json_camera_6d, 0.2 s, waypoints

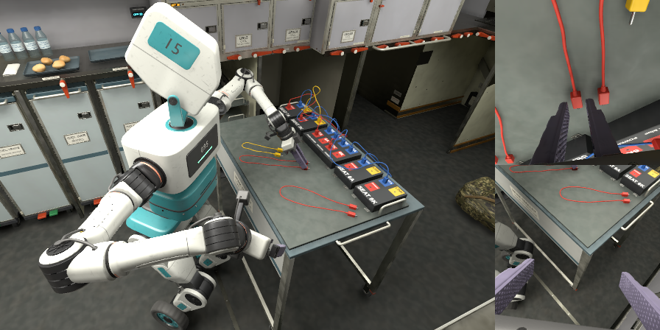R 27 194 798, 29 24 93, 88 31 -36, 128. L 259 -6 1386, 53 71 46, 19 -63 75, 26. Base. Camera 1728, 1 -77 -64
{"right": {"position": [0.027, 0.194, 0.798], "rotation": [0.378, -0.918, 0.122, 0.879, 0.315, -0.359], "gripper": 0.128}, "left": {"position": [0.259, -0.006, 1.386], "rotation": [-0.828, 0.307, 0.470, 0.194, -0.630, 0.752], "gripper": 0.026}, "base": [0.000, 0.000, 0.000]}

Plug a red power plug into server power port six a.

{"right": {"position": [0.027, 0.195, 0.798], "rotation": [0.378, -0.917, 0.122, 0.879, 0.315, -0.359], "gripper": 0.128}, "left": {"position": [0.259, 0.002, 1.393], "rotation": [-0.828, 0.306, 0.470, 0.194, -0.629, 0.753], "gripper": 0.026}, "base": [0.000, 0.000, 0.000]}
